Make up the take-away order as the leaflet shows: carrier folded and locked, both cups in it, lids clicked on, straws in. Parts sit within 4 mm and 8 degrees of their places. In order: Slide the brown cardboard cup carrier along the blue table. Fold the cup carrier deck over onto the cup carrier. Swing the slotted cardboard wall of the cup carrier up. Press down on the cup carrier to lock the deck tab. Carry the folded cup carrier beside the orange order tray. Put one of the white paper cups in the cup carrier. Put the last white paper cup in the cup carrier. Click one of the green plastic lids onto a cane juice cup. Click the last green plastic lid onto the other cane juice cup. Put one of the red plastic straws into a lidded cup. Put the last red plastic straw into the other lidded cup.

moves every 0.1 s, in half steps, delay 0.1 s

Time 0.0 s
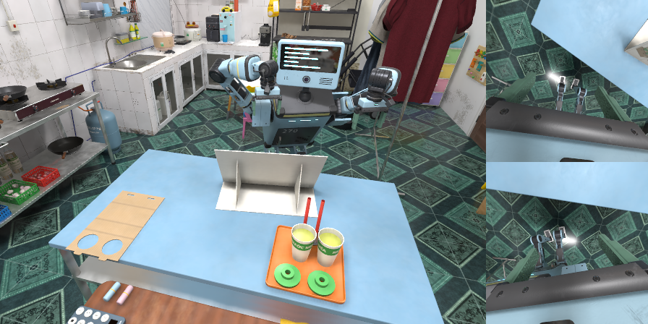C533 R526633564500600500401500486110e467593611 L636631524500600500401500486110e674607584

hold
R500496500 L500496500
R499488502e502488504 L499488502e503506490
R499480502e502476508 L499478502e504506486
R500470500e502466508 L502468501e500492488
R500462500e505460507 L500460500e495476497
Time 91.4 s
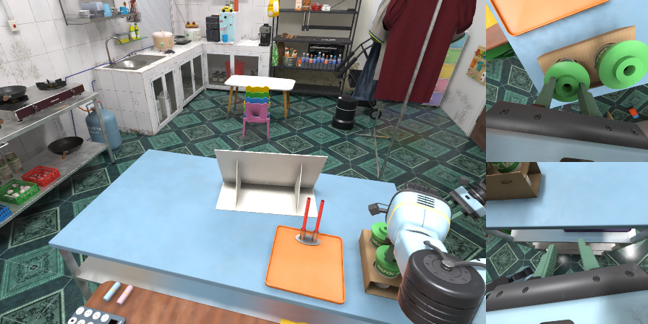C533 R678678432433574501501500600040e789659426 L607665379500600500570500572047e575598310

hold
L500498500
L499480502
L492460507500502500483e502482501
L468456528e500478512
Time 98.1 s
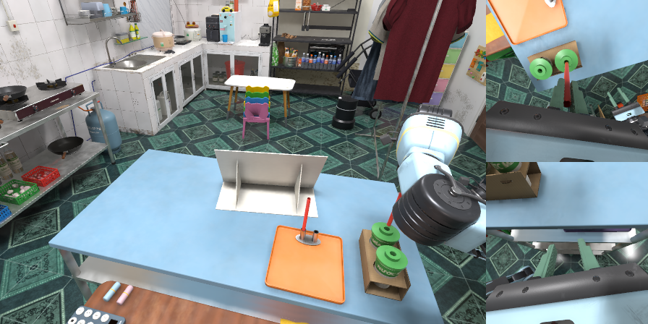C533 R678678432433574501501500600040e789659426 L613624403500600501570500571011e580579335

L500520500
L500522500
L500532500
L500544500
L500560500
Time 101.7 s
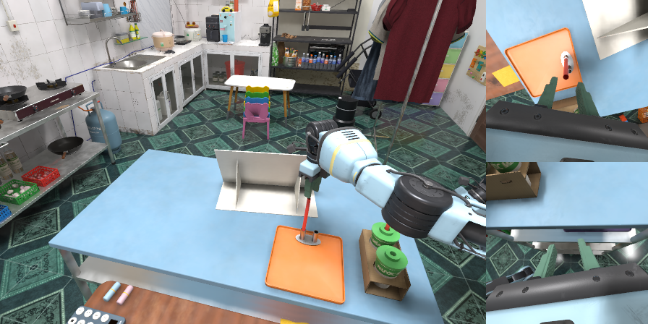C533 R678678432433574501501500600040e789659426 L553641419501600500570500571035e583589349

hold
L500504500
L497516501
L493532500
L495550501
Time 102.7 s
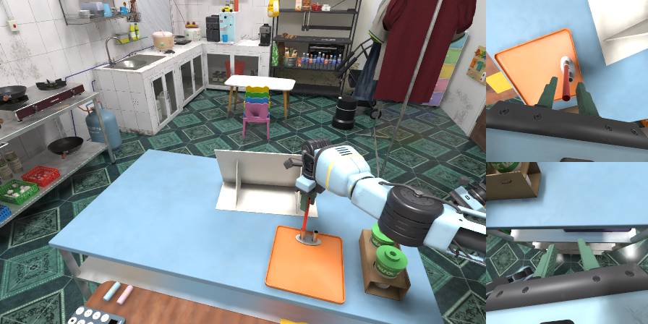C533 R678678432433574501501500600040e789659426 L552657420500600500570500571035e583596350

L500510500
hold
hold
L500500500500500500474
hold
hold
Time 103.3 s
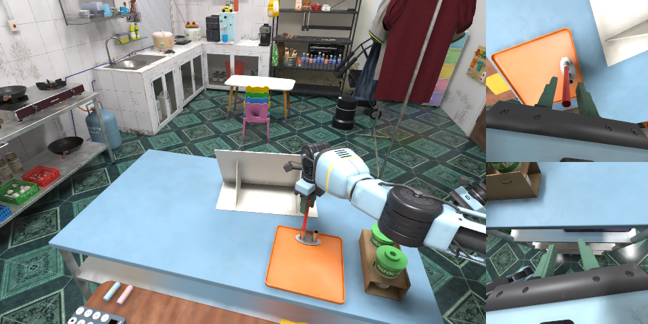C533 R678678432433574501501500600040e789659426 L552659420500600500570500571035e583597350

hold
hold
hold
L500500500501500498497
hold
L500500500500500500500
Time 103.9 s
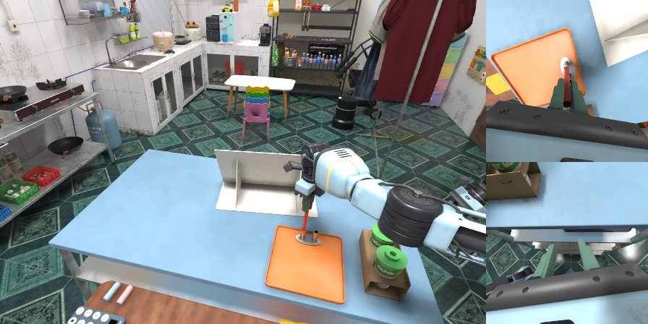C533 R678678432433574501501500600040e789659426 L552659420500600500570500571011e583597350

hold
hold
L500478500
L500454500
L500428500
L505414496
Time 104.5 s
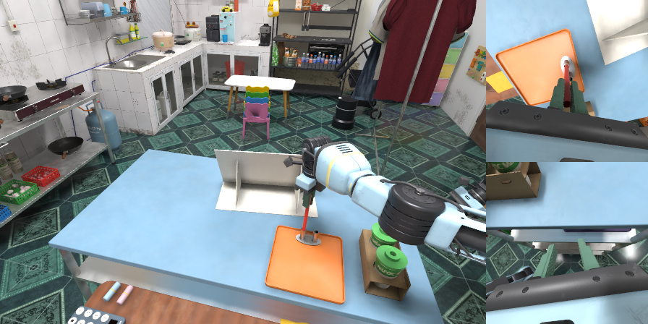C533 R678678432433574501501500600040e789659426 L552652420500600500570500571011e583595350

L528422475
L555442453498498499500e477468429
L568456438498496499500e476474419
L575464435498496499500
L578468434500496500500
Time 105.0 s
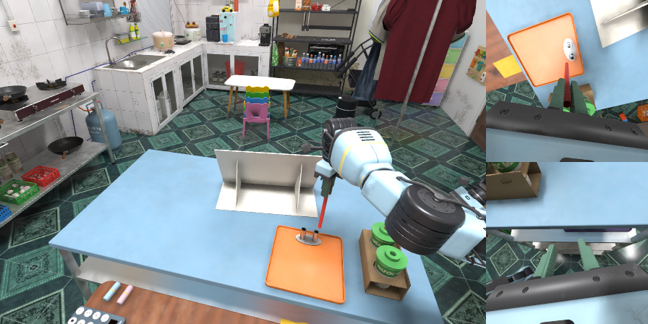C533 R678678432433574501501500600040e789659426 L564634409500600500569500572011e579586337

L579468435500496500500
L578468434499496497500
L578468434498496496500e497490445
L580472433498496499500
L580478433498496499500
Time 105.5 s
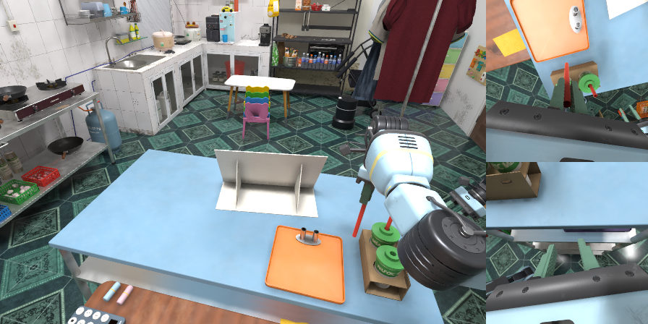C533 R678677432433574501501500600040e789659426 L586625392500600501566500575011e576585318

L577486436499496497500
L569488441499496497500
L554494455
L535498472498498499500
L517500487
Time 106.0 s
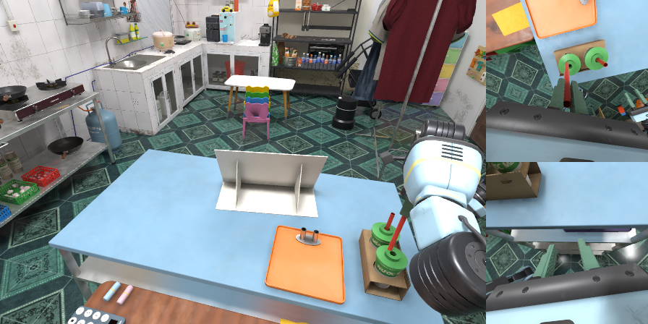C533 R678678432433574501501500600040e789659426 L604622377500600501564500577011e577585308

hold
hold
L510512510499500497500
L518524520
L513524517498500499500
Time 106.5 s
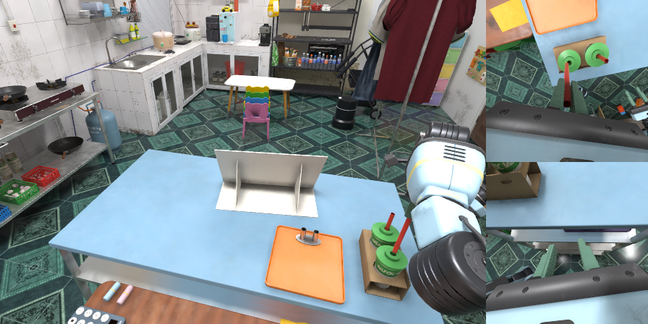C533 R678678432433574501501500600040e789659426 L606623378501600500564499577011e576585308

L503520506
L500520500
L499522497
L500532500
L500544500e499510495
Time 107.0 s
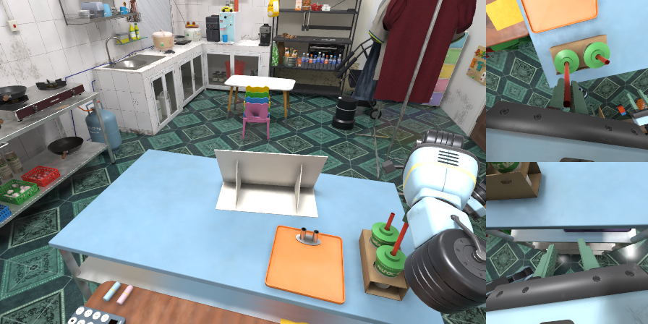C533 R678678432433574501501500600040e789659426 L607630379501600500564500577011e576586310

L500560500e498514492
L500572500e497522494
L500578500e498522499
L501578498e498520499
L501562498
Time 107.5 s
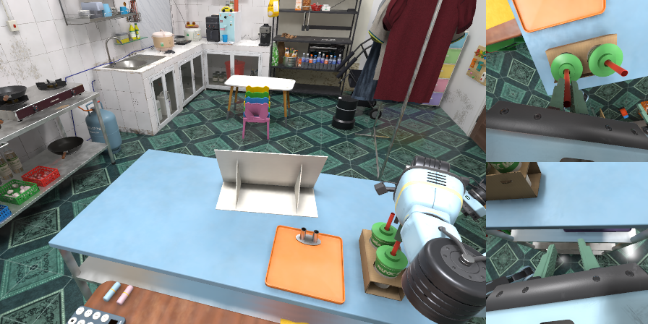C533 R678678432433574501501500600040e789659426 L607648379501600499564500577011e576591310

L500546500
L500530500
L500522500500500500519
L500512500
hold
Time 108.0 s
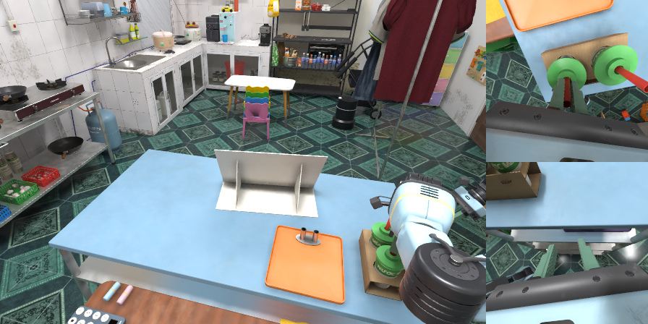C533 R678678432433574501501500600040e789659426 L607659379501600499564500577018e575595310

hold
hold
hold
L500478500
L500452500
L500428496
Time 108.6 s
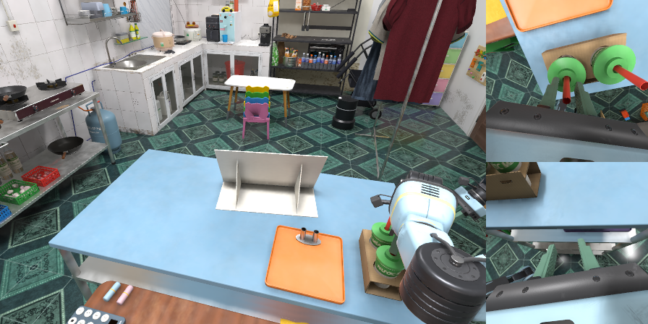C533 R678678432433574501501500600040e789659426 L607655379501600499564500577030e575594310

L499414486
L497424454
L494444423
L493458408500500500500
L494464411
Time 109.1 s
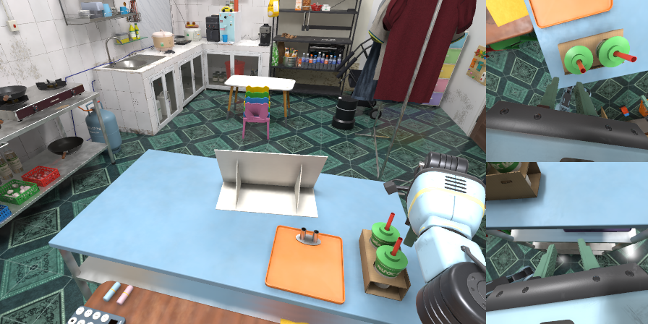C533 R678678432433574501501500600040e789659426 L606636367501600500564500577030e577592299

L495474432
L497484457
L498494480
hold
hold
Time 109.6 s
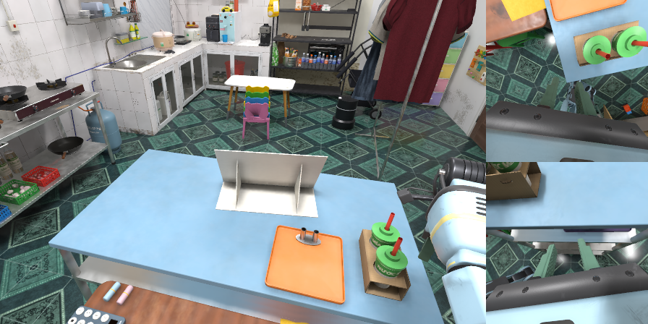C533 R678678432433574501501500600040e789659426 L606631354501600500564500577030e581596284

hold
hold
hold
hold
hold
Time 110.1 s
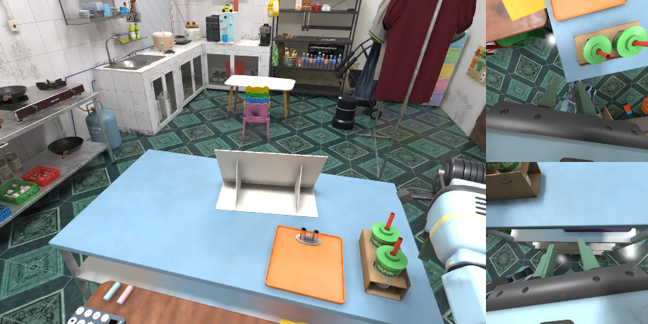C533 R678678432433574501501500600040e789659426 L606631354501600500564500577030e581596284

hold
hold
hold
hold
hold
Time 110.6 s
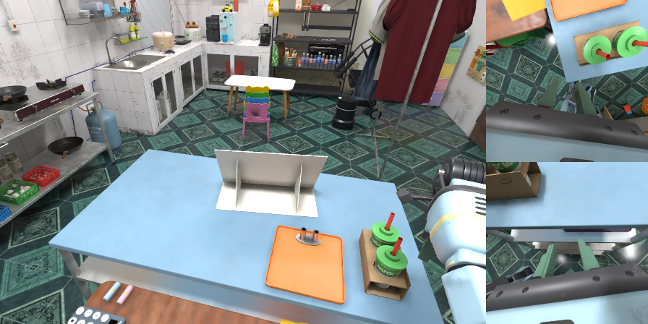C533 R678678432433574501501500600040e789659426 L606631354501600500564500577030e581596284

done
